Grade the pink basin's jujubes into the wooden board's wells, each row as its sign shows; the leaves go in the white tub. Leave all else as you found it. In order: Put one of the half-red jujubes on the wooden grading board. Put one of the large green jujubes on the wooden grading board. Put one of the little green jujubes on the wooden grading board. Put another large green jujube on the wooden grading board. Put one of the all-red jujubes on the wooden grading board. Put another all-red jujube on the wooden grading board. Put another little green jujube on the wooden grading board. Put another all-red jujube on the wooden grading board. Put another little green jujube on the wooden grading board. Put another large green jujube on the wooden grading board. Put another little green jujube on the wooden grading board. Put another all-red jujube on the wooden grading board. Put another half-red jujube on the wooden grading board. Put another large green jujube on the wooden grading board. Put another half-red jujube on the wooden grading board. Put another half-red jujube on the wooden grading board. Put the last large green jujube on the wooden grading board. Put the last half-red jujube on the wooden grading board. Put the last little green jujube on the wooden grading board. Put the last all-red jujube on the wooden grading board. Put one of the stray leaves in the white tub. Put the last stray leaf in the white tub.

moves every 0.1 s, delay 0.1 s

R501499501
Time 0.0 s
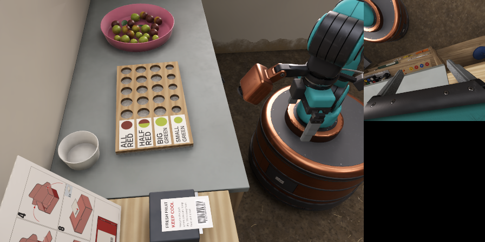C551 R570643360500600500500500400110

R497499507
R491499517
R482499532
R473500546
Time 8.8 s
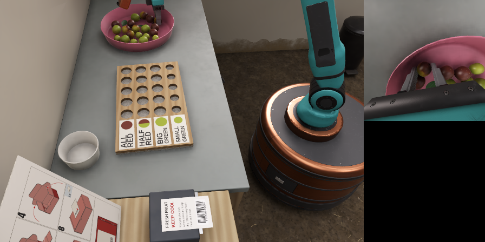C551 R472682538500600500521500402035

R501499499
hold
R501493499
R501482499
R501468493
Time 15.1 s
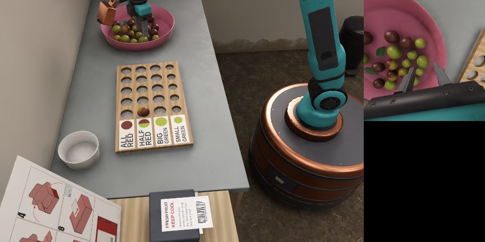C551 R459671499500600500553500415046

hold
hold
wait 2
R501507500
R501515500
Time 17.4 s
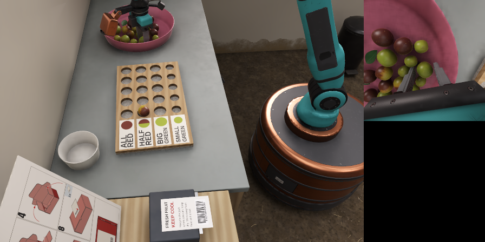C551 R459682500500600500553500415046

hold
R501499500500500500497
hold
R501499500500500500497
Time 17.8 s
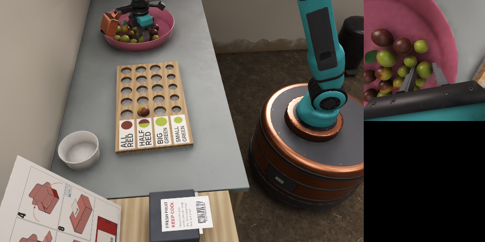C551 R459682500500600500553500415040

hold
R501498499500500500497
hold
R500498499500500500497
hold
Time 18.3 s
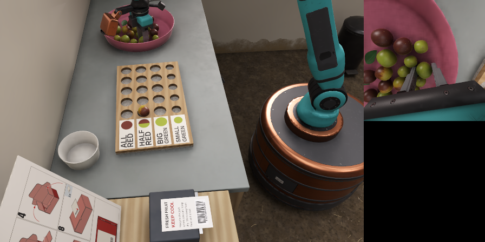C551 R459682500500600500553500415037

R501499500500500500497
R501499500
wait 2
R501487500
R501476498
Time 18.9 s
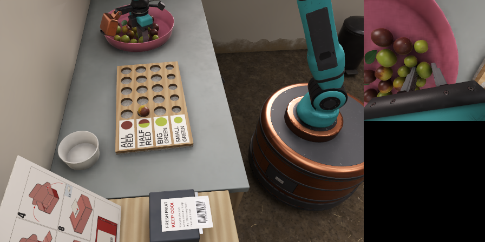C551 R459682500500600500553500415036

R503461489
R506455477
R509460459
R512472445
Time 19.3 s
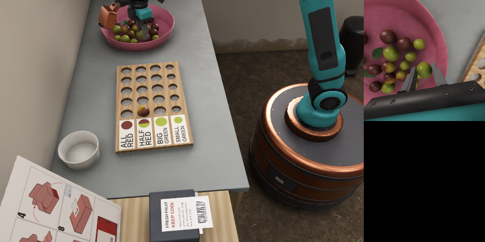C551 R460670496500600500553500415036

R514486436
R515494433
R515498432
R515498432
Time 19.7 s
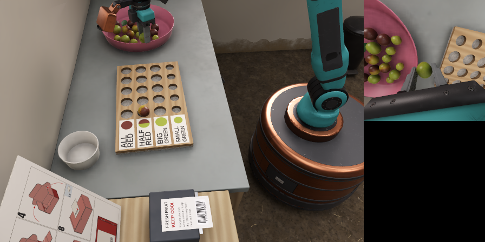C551 R465665474500600500553500415036

R515499432
R515499433
R515498433
R516498433
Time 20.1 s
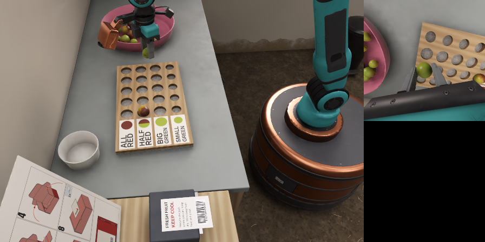C551 R470665451500600501553500415036

R516499433
R515499433
R515500433
R515502433
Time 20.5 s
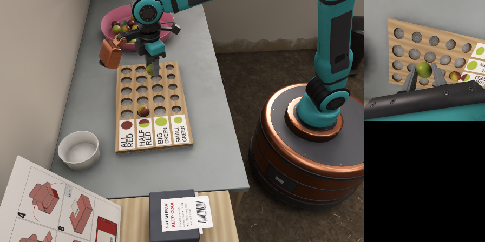C551 R475665428500600501553500415036

R514510437
R513519443
R509529460
R506534478
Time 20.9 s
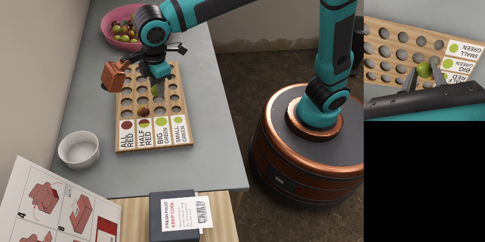C551 R479669407500600501553500415036

R503530493
R502522499
R501512500
hold
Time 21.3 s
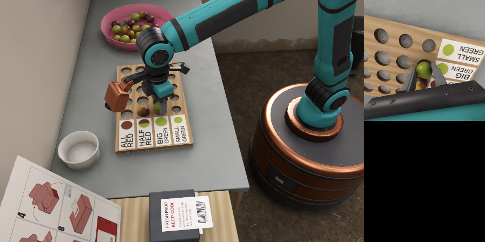C551 R480679403500600500553500415036

hold
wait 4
R501498502
hold
hold
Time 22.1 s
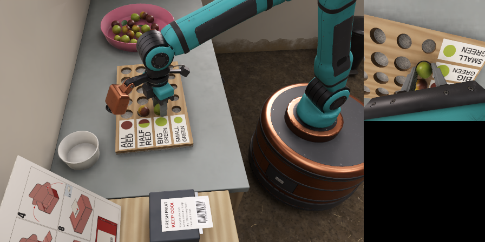C551 R480680403500600500553500415036

hold
R501498501500500500507
R501495501
R501487501
R500477503
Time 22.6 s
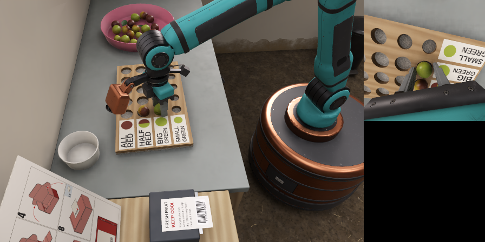C551 R480680403500600500553500415043

R496469515
R491467531
R486474547500502500500
R483484557500503500500
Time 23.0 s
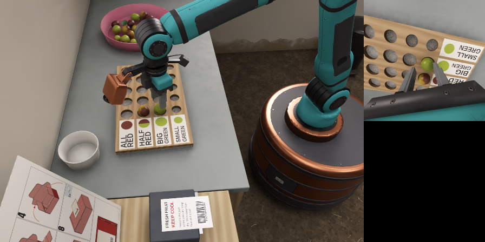C551 R478670409500600500553500415043

R482493563500505500500
R481496565500506500500
R481498565500507500500
R481498565500507500500
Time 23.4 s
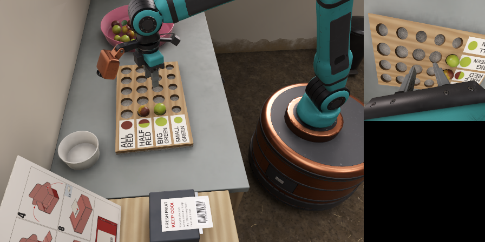C551 R472668430500600499548499412043

R481499565501508501500
R481499565501508501500
R481499564501508501500
R481499564500508500500
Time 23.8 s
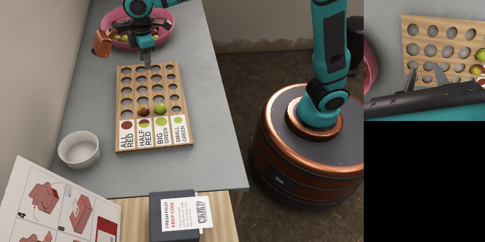C551 R465668452500600500539500408043

R481499564500508500500
R481499564501508500500
R481499564501507500500
R481499564501506500500
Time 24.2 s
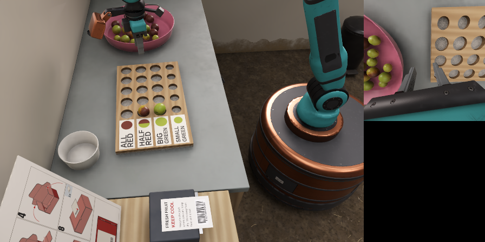C551 R457668474500600499530499405043

R482501561500505500500
R484503555
R488505542501502500500
R492507528
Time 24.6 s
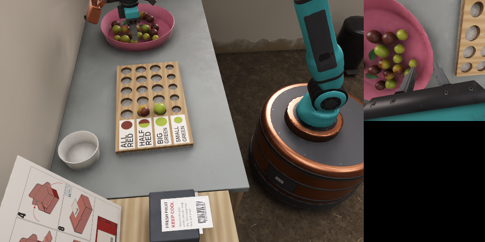C551 R451669494500600499525499403043

R496505514
hold
R501500500500500501500
hold
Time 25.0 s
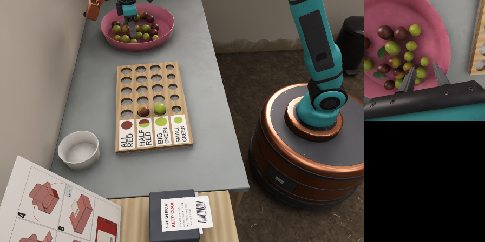C551 R449671499500600500524500403043

hold
hold
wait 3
R501498498
hold
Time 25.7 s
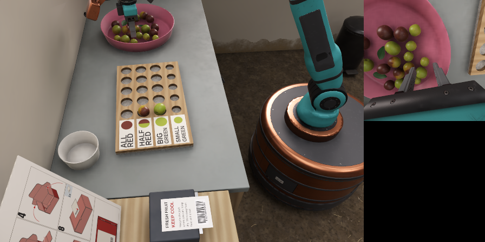C551 R449671499500600500524500403043

hold
R501499499
hold
hold
R501507500500500500497
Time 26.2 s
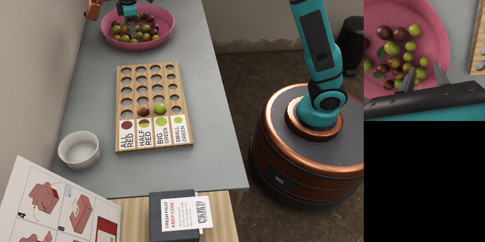C551 R449671499500600500524500403043

R501516500
R500524500500500500497
R500526499
R501522499
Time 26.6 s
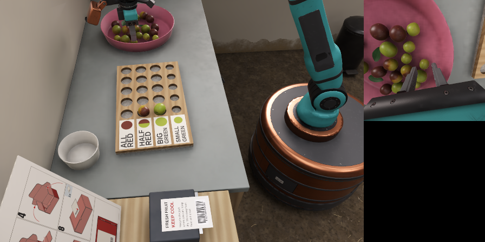C551 R449678499500600500524500403037

R501515499
hold
R501502500
hold
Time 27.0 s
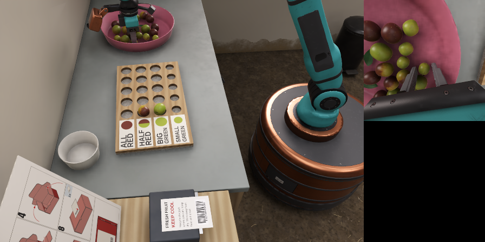C551 R449682499500600500524500403037

hold
R501499499500500500497
hold
R501499499500500500497
R501498500500500500497
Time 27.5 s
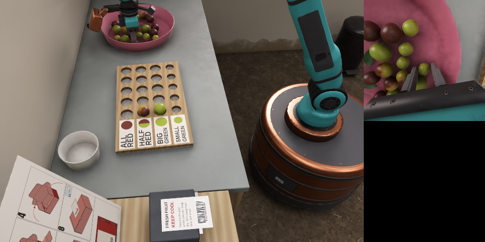C551 R449682499500600500524500403033

hold
R501498500500500500497
hold
R501499499500500500497
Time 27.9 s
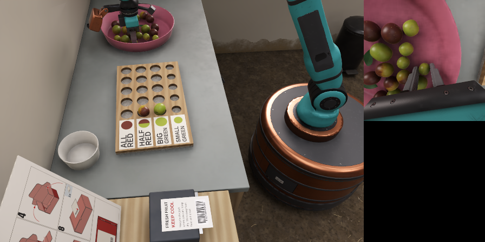C551 R449682499500600500524500403028

hold
R501499499500500500497
hold
R500498500500500500497
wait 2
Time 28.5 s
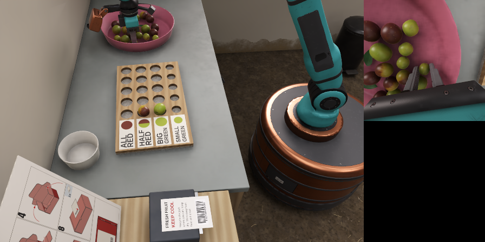C551 R449682499500600500524500403027

hold
R501488499
R502475498
R506459489
R512453477
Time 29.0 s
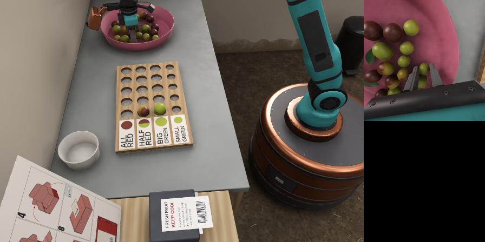C551 R449678499500600500524499403027

R519459459
R525473446
R529487438
R531495435
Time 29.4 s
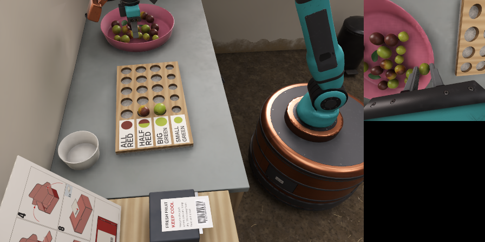C551 R456666485500600500524500403027

R531498435500500500500
R531498435
R531499435
R531498435
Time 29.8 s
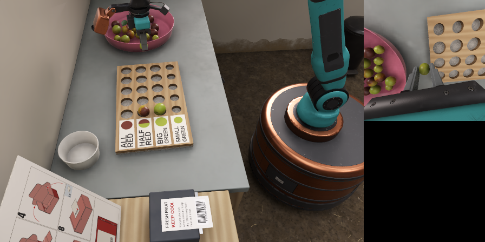C551 R466665463500600500524500403027

R531499435
R531498435
R531499435
R531499435
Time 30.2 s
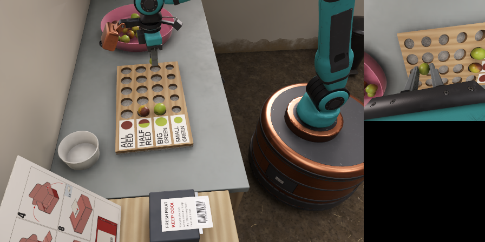C551 R477665441500600500524500403027

R531499436
R530501436
R529508439
R527518444
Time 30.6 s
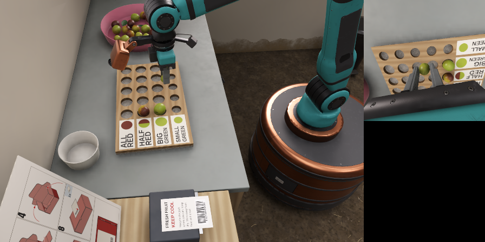C551 R487665418500600500524500403027

R520529459
R512535476
R506532491
R503524498
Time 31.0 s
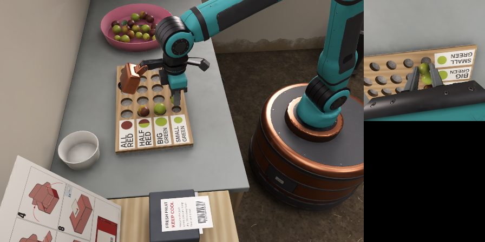C551 R493675405500600500524500403027

R502512500
hold
hold
hold
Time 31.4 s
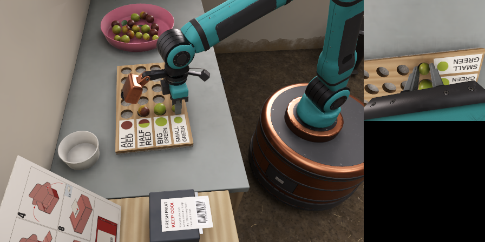C551 R494680404500600500524500403027

hold
hold
R500498502
R500498503
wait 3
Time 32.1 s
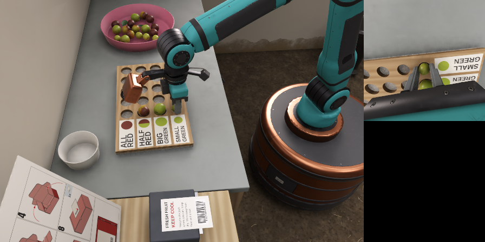C551 R494680405500600500524500403027

R501498501500500500518
R501495501
R501486501
R500475503
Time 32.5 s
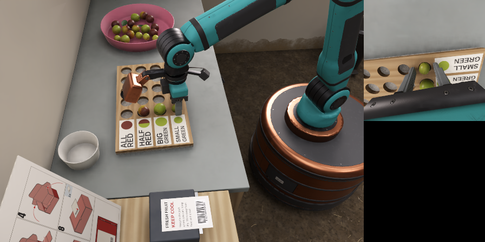C551 R494679405500600500524500403045

R495468518
R489467536
R483476554
R480486564500499500500
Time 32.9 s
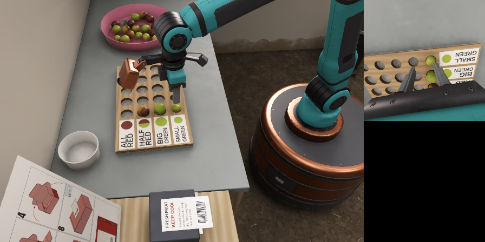C551 R490669414500600500524500403045

R479494568
R478498569500498500500
R478499569
R478499570501498501500
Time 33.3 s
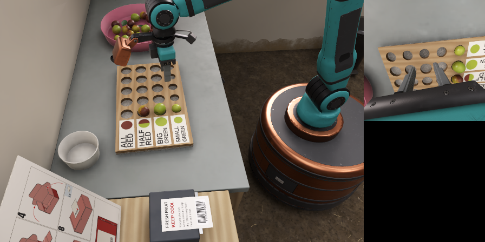C551 R482668437501600499526499403045

R479499570501498501500
R479498569501497501500
R479499569500497500500
R478499569500497500500
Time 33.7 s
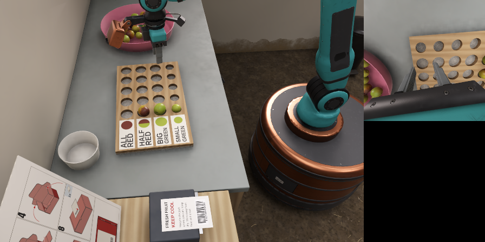C551 R475668461500600499529499404045

R478499569501497500500
R478499569501497500500
R478499568501497500500
R478499568500497500500
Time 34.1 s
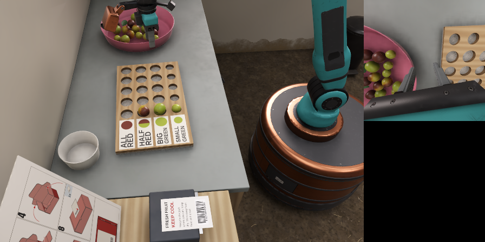C551 R466668485500600499532499405045

R479499568
R479498568501497501500
R478499568
R478498568501498501500
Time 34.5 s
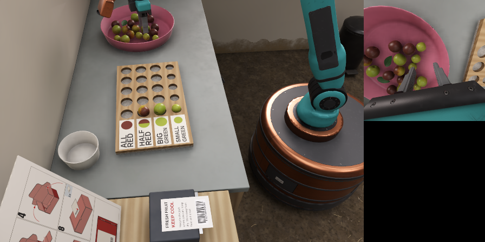C551 R459668508500600499535500406045

R478499569500498500500
R479499568
R480501565
R481503560501499500500
